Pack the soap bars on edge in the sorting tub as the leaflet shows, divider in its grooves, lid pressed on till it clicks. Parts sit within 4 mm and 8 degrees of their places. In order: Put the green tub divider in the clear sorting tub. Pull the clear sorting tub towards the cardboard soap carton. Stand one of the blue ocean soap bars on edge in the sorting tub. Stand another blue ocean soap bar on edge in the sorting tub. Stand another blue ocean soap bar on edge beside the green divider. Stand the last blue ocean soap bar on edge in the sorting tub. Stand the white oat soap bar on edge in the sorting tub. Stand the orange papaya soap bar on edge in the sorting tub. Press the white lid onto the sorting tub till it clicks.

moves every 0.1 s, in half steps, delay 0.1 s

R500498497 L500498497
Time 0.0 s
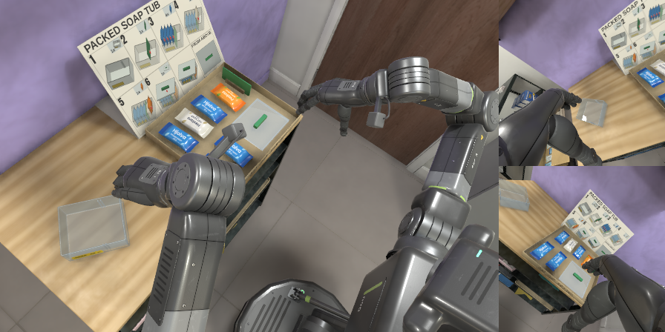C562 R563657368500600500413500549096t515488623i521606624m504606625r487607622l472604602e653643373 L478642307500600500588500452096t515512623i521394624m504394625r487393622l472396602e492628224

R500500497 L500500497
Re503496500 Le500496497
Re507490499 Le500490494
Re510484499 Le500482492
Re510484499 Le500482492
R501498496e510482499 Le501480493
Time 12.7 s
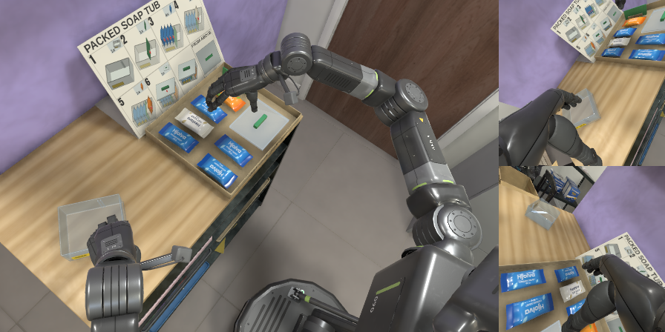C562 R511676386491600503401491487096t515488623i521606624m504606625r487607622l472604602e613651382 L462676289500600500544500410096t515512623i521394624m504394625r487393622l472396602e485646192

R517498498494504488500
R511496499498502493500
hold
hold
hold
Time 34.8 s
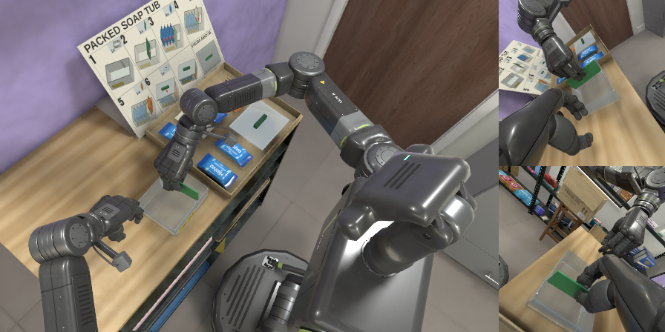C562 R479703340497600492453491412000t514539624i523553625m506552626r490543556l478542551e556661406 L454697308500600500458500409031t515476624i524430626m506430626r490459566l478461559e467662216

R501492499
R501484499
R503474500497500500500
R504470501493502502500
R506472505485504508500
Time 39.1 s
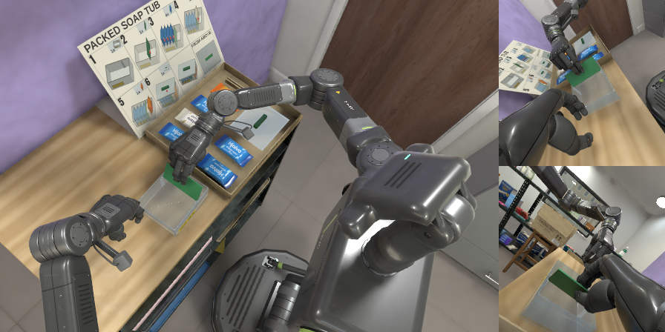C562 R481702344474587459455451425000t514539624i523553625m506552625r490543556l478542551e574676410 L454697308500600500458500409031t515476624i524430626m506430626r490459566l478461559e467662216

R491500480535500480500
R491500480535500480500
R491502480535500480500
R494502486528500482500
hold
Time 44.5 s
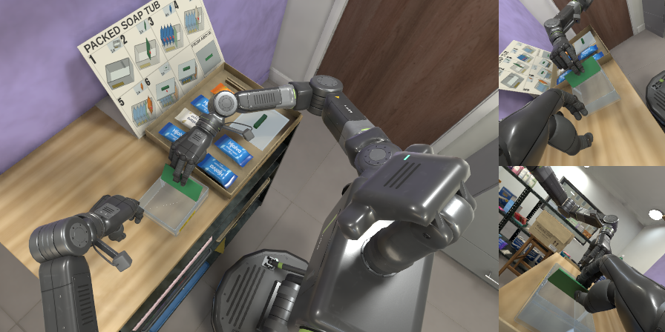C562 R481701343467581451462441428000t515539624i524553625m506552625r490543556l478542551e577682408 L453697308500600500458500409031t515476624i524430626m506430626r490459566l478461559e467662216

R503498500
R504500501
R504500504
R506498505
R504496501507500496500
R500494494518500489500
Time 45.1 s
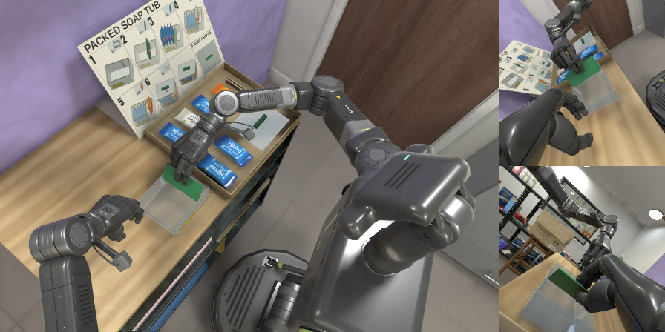C562 R482702344467581451462441428000t515539624i524553625m506552625r490543556l478542551e578682409 L454697308500600500458500409031t515476624i524430626m506430626r490459566l478461559e467662216

R494494486529500483500
R491496483533500479500
R489498482535500478500
R489502482535500478500
R491504480533500479500
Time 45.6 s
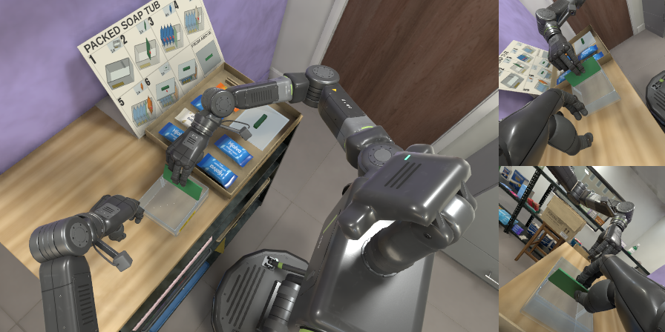C562 R481701343479593469456463418000t515539624i524553625m506552625r490543556l478542551e569673410 L454697308500600500458500409031t515476624i524430626m506430626r490459566l478461559e467662216

R491508480533500479500
R492510485528500482500
R495510490
R500510497507500496500
hold
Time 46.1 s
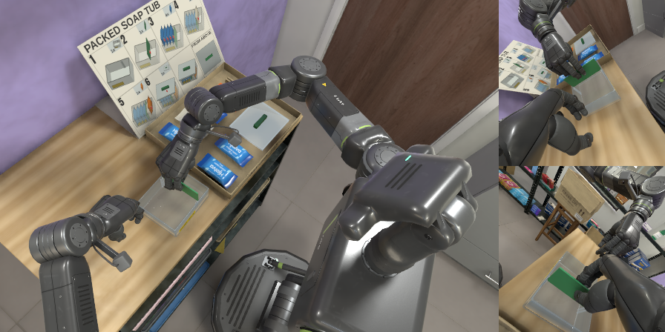C562 R479701340492599492452489413000t515540624i524553625m506552625r490543556l478542551e557664407 L454697308500600500458500409031t515476624i524430626m506430626r490459566l478461559e467662217

hold
R501506499503500497500
R500502497507500496500
R495502490514500491500
R494502486519500488500
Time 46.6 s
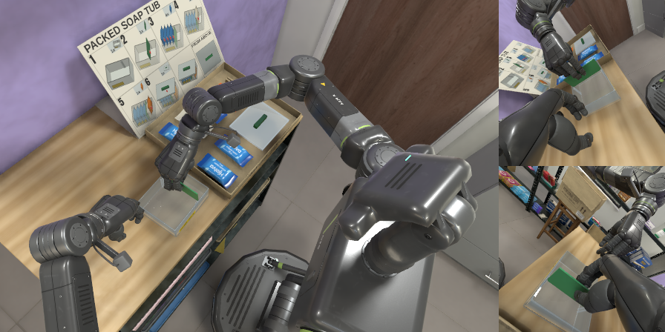C562 R479701340494600494452492413000t515540624i524553625m507552625r490543556l478542551e556663406 L454697308500600500458500409031t515476624i524430626m506430626r490459566l478461559e467662217

R494502489517500491500
Rt501514495
hold
hold
R501496499504500498500
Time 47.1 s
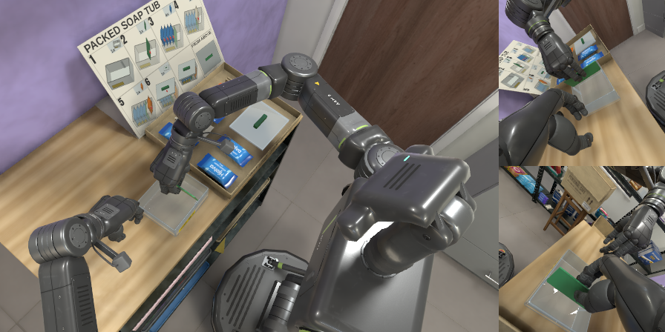C562 R478701338500600504451504413000t515540624i524553625m507552625r490543556l478542551e550660403 L453697308500600500458500409031t515476624i524430626m506430626r490459566l478461559e467662216

R498494493507502496500
R495494490514502491500
R495498487519500488500
R494498486524498486500
R495500487521500487500
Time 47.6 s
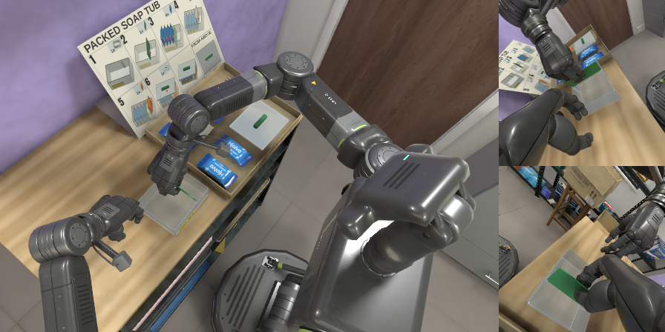C562 R477700338505599513451513414000t515540624i524553625m507552625r490543556l478542551e545657401 L453697308500600500458500409031t515476624i524430626m506430626r490459566l478461559e467662216

R497500492512500493500
R501498496506500497500
R503498500e499492499
hold
hold
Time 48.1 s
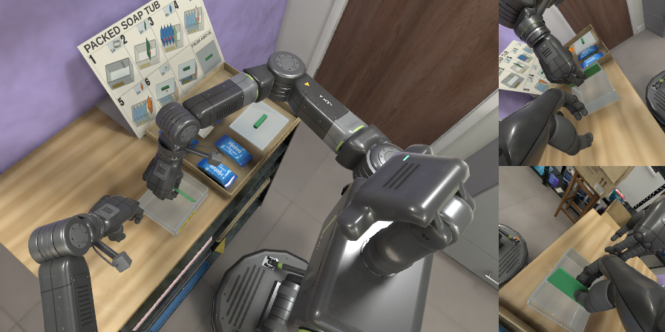C562 R477701336511597523453525416000t515540624i524553625m507552625r490543556l478542551e540654396 L453697308500600500458500409031t515476624i524430626m506430626r490459566l478461559e467662216

hold
R501500499
R501502499
R501502499
R501502499
hold
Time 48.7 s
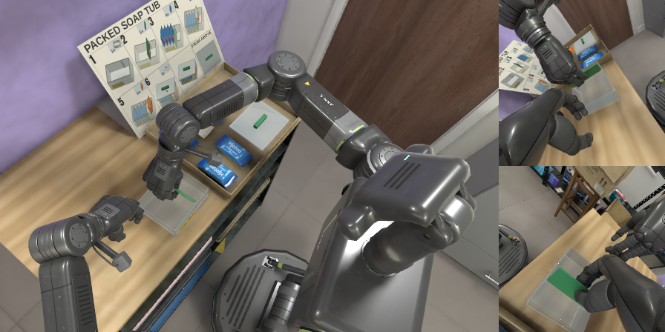C562 R477701336511597522453525415000t515540624i524553625m507552625r490543556l478542551e540654396 L453697308500600500458500409031t515476624i524430626m506430626r490459566l478461559e467662216

R500500497
R500502497
hold
R501502499
hold
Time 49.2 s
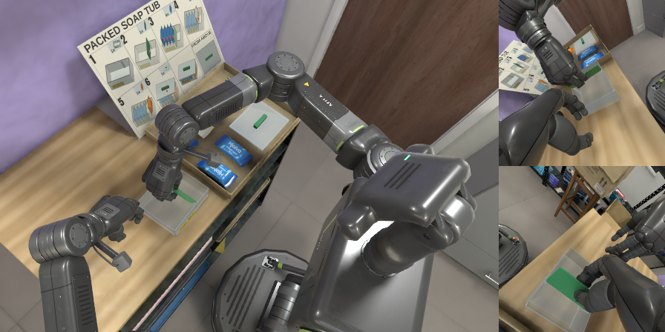C562 R476702336511597522453525415000t515540624i524553625m507552625r490543556l478542551e539654396 L453697308500600500458500409031t515476624i524430626m506430626r490459566l478461559e467662216

R503502500
hold
hold
R503498503499498499500
R503496503
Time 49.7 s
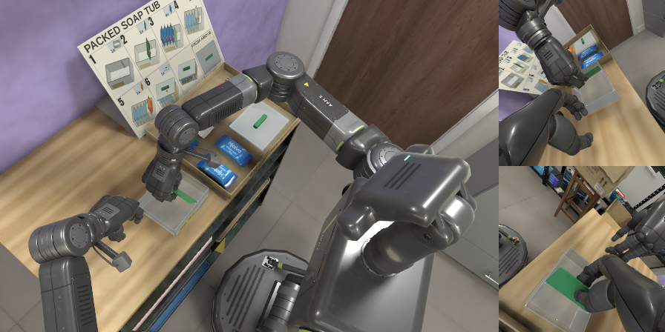C562 R476702335511597522453525415000t515540624i524553625m507552625r490543556l478542551e539654396 L453697308500600500458500409031t515476624i524430626m506430626r490459566l478461559e467662216

R503496503497498497500
R503496503
R503496503t502514494i498494497
hold
hold
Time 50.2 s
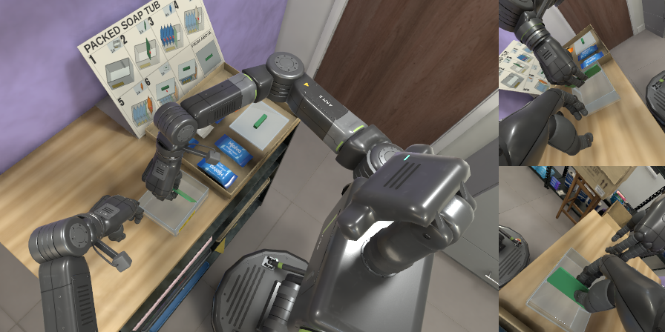C562 R476701336512597521454524415000t515540624i524553625m507552625r490543556l478542551e539654396 L453697308500600500458500409031t515476624i524430626m506430626r490459566l478461559e467662216

hold
R501498501501498501500
R504498501501496501500
R504500501503496503500
R504500498502498504500
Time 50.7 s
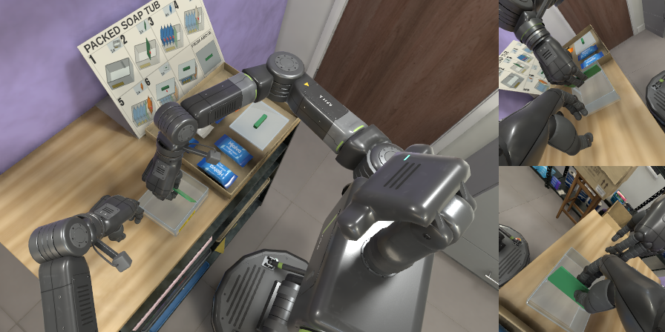C562 R477701336511597522455525414000t515540623i524554625m507552625r490543556l478542551e539654396 L453697308500600500458500409031t515476624i524430626m506430626r490459566l478461559e467662216

R504502498502500504500
R504502498499500504500
R504500501495500506500
R506500505488500510500
R509498511479500513500
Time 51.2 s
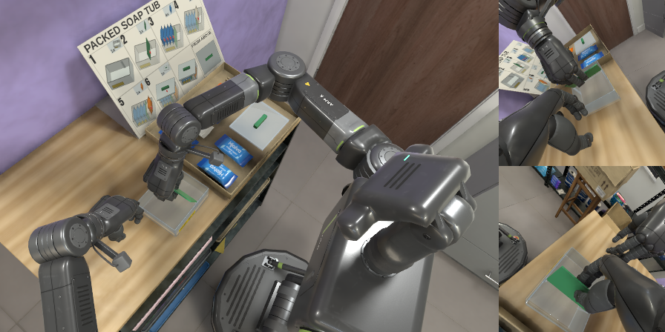C562 R477701336508597522455523414000t515540623i523553624m507552625r490543556l478542551e541655397 L453697308500600500458500409031t515476624i524430626m506430626r490459566l478461559e467662216

R512498514475500515500
R512500514472500518500t501513495
R512502514472500518500
R512504514472500518500
R512506514474500516500
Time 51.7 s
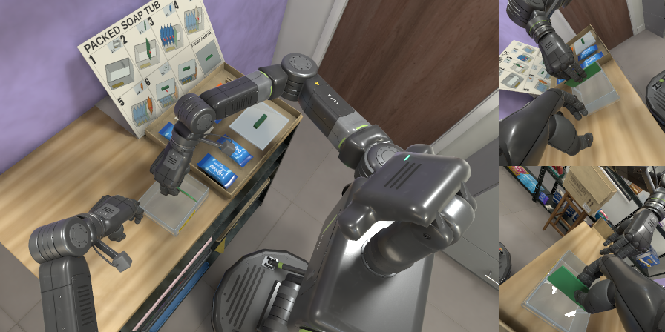C562 R478701338495600502453500412000t515540623i523554624m507552625r490543556l478542551e552661404 L453697308500600500458500409031t515476624i524430626m506430626r490459566l478461559e467662216

R509508511481500512500
R507508507488500507500
R504508504
hold
hold
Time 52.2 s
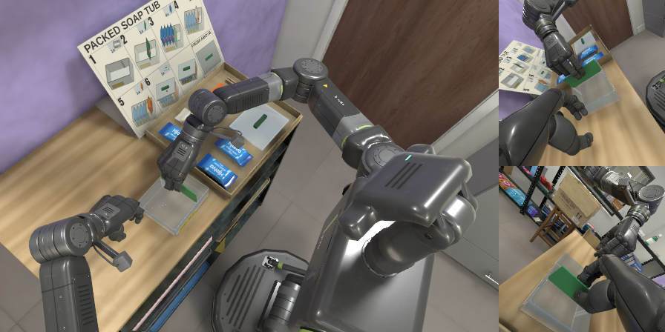C562 R479701339485598488454483413000t515540623i523554624m507552625r490543556l478542551e560667407 L454697308500600500458500409031t515476624i524430626m506430626r490459566l478461559e467662216

R503500500503500497500e493488499
R501494499507498496500
R498494493518498489500
R494494489528498485500
R492496485535498483500
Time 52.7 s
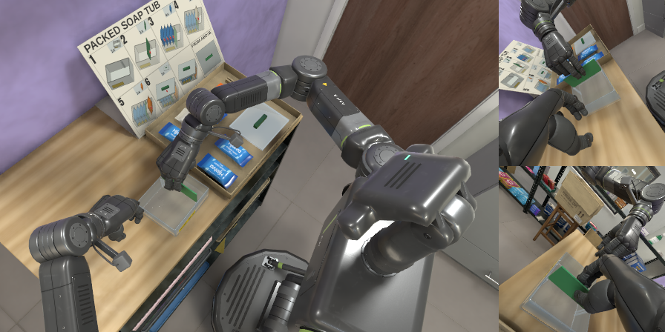C562 R479701339489599492455488412000t515540623i524554625m507552625r490543556l478542551e557664407 L453697308500600500458500409031t515476624i524430626m506430626r490459566l478461559e467662216

R492498485533498485500
R495500490524498489500
R500498497
hold
hold
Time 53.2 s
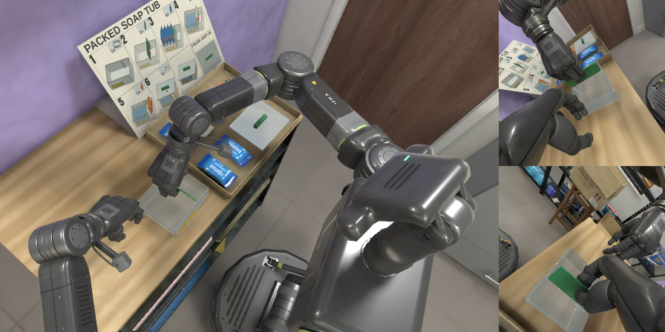C562 R477701338499599514456512411000t515540623i524554625m507552625r490543556l478542551e547657401 L453697308500600500458500409031t515476624i524430626m506430626r490459566l478461559e467662216

hold
hold
R500498494505502494500
R497500492512502490500
R497500492512502490500
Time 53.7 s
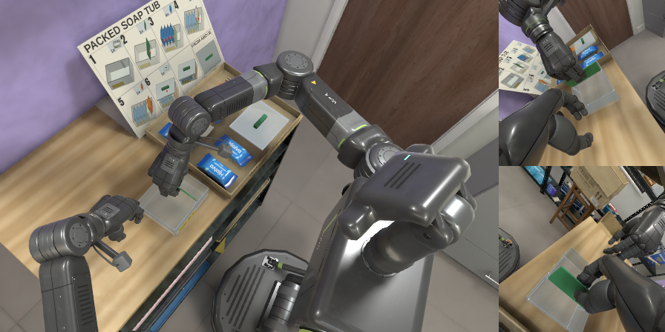C562 R478701338501599516456515412000t515540623i524554625m507552625r490543556l478542551e546657401 L454697308500600500458500409031t515476624i524430626m506430626r490459566l478461559e467662216

hold
R501500499
R503502500
R503504500
hold
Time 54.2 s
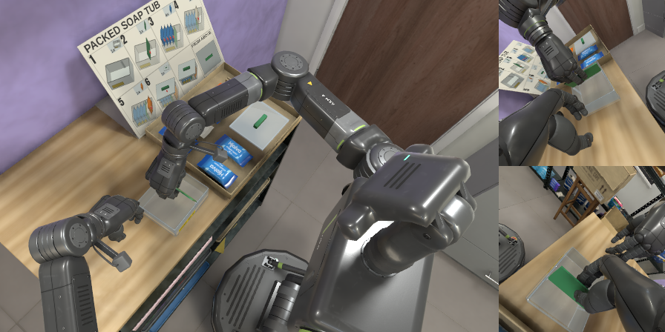C562 R477701337505598520456520413000t515540623i524554624m507552625r490543556l478542551e543656399 L454697308500600500458500409031t515476624i524430626m506430626r490459566l478461559e467662216

hold
R503500500500498500500
Rt500513496m499491495
R503498500500496500500
R501498499500496500500
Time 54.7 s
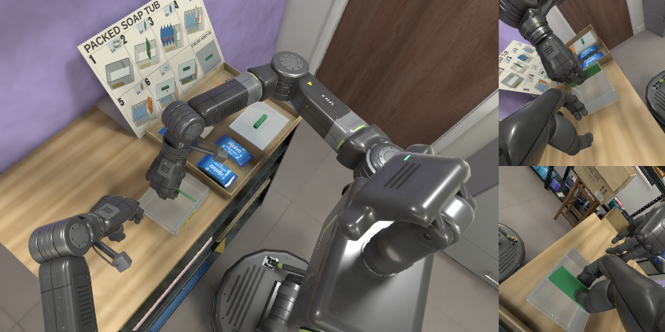C562 R477701337505598520456520412000t515540623i523554624m507552625r490543556l478542551e543656398 L453697308500600500458500409031t515476624i524430626m506430626r490459566l478461559e467662216

hold
hold
R503500500
hold
R504502501
R503504503
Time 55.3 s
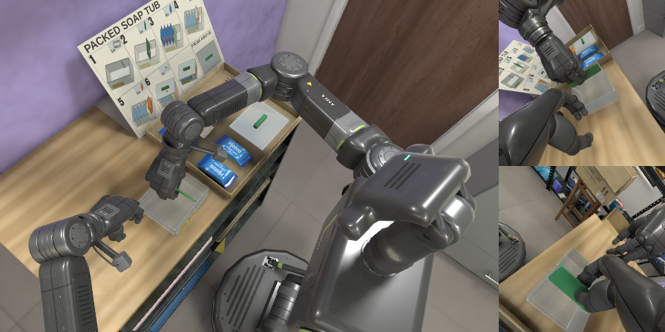C562 R477701337504598520458520412000t515540624i523554625m507552625r490543556l478542551e542656398 L453697308500600500458500409031t515476624i524430626m506430626r490459566l478461559e467662216

hold
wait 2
R501500499500502500500
R500498497500504500500
R500498497500506500500
R500498497500506500500
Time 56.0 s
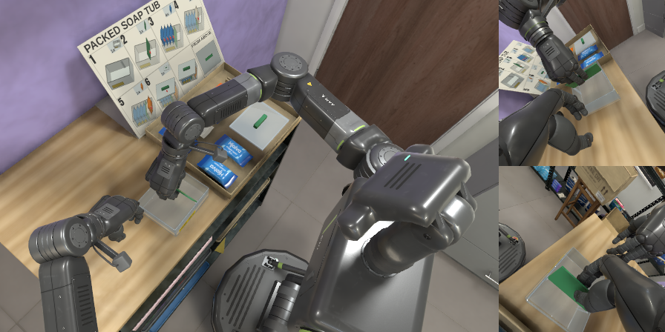C562 R477702337505598520457520412000t515540624i523554624m507552625r490543556l478542551e542656398 L453697308500600500458500409031t515476624i524430626m506430626r490459566l478461559e467662216

R500498497
hold
R500500500
hold
R501502501
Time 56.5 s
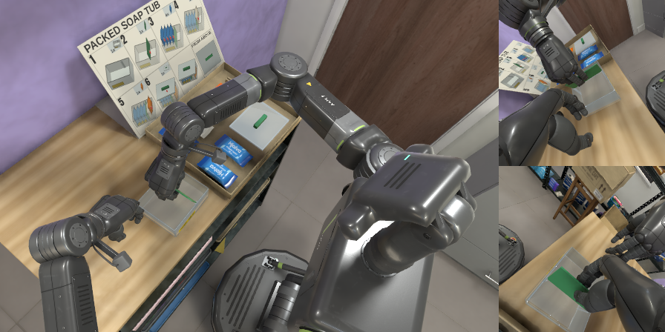C562 R477702336506598520455520413000t515539624i523553624m507552625r490543556l478542551e542656398 L453697308500600500458500409031t515476624i524430626m506430626r490459566l478461559e467662216

R504502501497500503500
R507500507490498507500
R509500511482498513500
R512500514476498516500
R512500514472498518500e553528531
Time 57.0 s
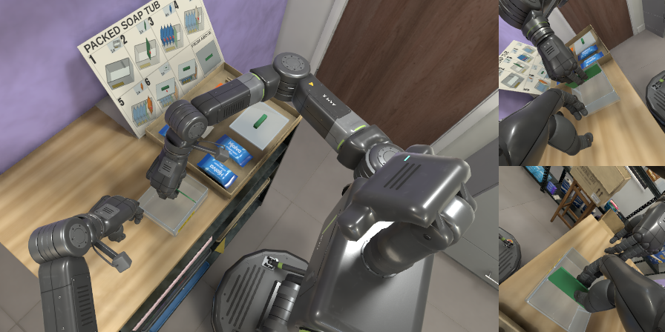C562 R477702337501599514455513412000t515539624i523553624m507552625r490543556l478542551e545658400 L453697308500600500458500409031t515476624i524430626m506430626r490459566l478461559e467662216

R510500512474498516500
R509500511475500515500
R507500507481500512500
R506500508485500510500
hold
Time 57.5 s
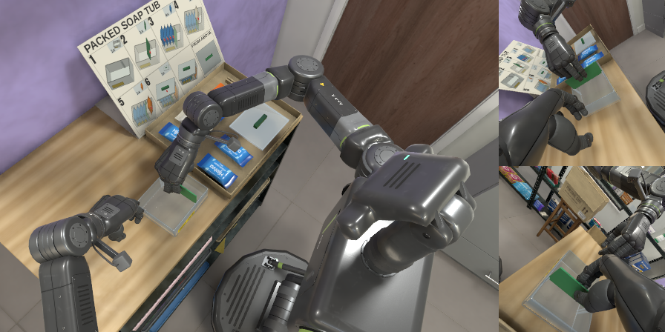C562 R479703339489599494455490411000t515539624i523553624m507552625r490543556l478542551e557665406 L454697308500600500458500409031t515476624i524430626m506430626r490459566l478461559e467662216

hold
hold
R500506497501500496500
R498514493503502494500
R498520493504502493500
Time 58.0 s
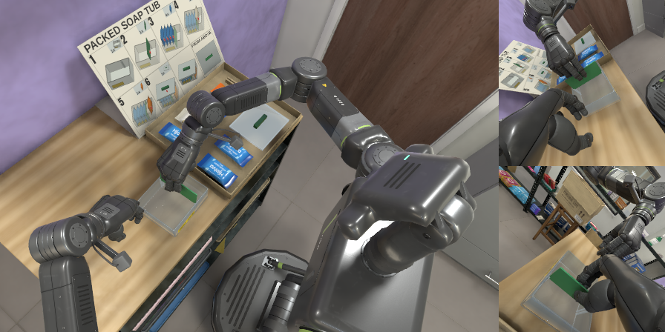C562 R479703340487599491455486412000t515539624i523553624m507552625r490543556l478542551e559666407 L453697308500600500458500409031t515476624i524430626m506430626r490459566l478461559e467662216

R498524496505500494500t500514494i499495498
R500526497507500496500
R501526499508500497500
R503522497508500497500
R501518499507500496500
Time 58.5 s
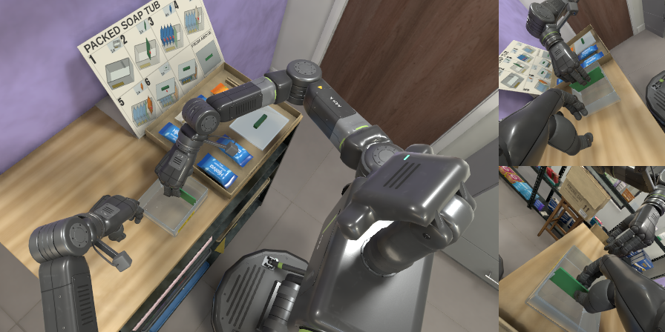C562 R478709339491600496454492411000t515539623i524554624m507552625r490543556l478542551e556667405 L453697308500600500458500409031t515476624i524430626m506430626r490459566l478461559e467662216

R501514499507500496500
R500512500506500497500t500511497i499496499m499494497
R501508499t500504499i500499500m500498499
R501506499t500499500i500501500m500501500
R501500499t500499500m500501500
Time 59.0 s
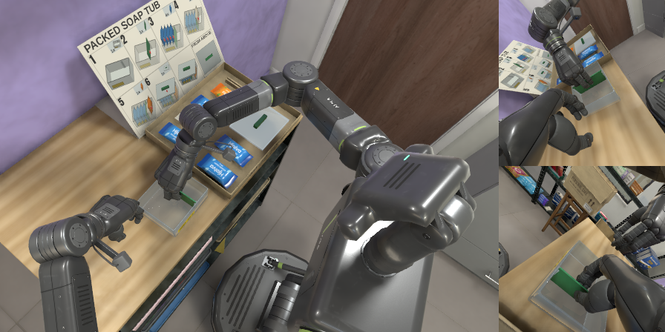C562 R478713339494600500454498411000t515539624i524554625m507552625r490543556l478542551e554668404 L453697308500600500458500409031t515476624i524430626m506430626r490459566l478461559e467662216

R503496500t500498500i500502500m500502500
R503482500t500498500i500503500m500502500
R503466500i500502500
R503444500t500493500i500507500m500510500r500498502l500499502e494468503
R506430505t500487500i500513500m500515500r500499504l500499503
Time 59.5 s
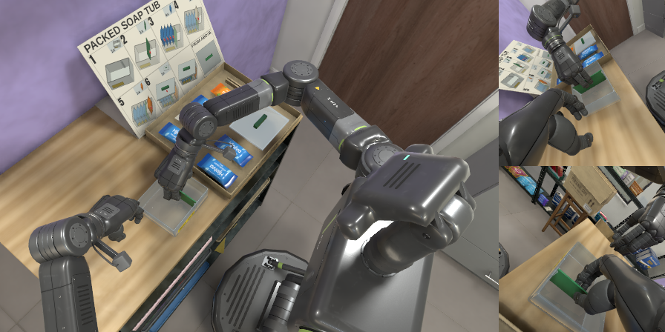C562 R478711339494600500454498411004t515536624i524557625m507555625r490543556l478542551e554667404 L453697308500600500458500409031t515476624i524430626m506430626r490459566l478461559e467662216

R519434523500504500500t500482500i500518500m500519500r500498507l501498506
R534452546499506499500t500480500i500520500m500519500l500499503
R552476570498510496500t500487500m500514500r500500504l501498504
R562490588497510497500r500500502l501499503
R570500598497512497500r500500502l501499503
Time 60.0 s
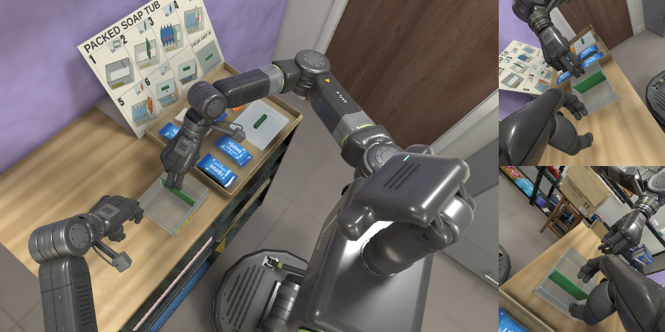C562 R484698346495600500451498413050t515514624i524580625m507579625r490541563l478540556e561660409 L453697308500600500458500409031t515476624i524430626m506430626r490459566l478461559e467662216

R573502598497512497500e608492528
R571502597498512496500r500500501l500500501
R571504597498512496500r500499501
R568506594497512497500
R561512587497512497500r500499501
